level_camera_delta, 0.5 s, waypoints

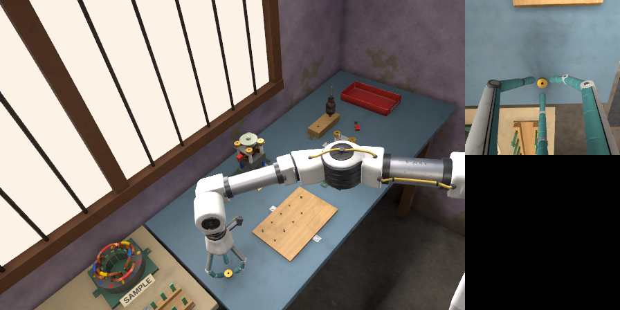R -162 966 520, 0 100 0, 22 0 -98, 37, tips 0 -25 200, 21 12 199, -22 13 200. Base. Camera 1004, -10 68 73, 99 15 0

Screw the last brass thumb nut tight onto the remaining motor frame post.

R497522498501500500501t500500500i500500499m500500500
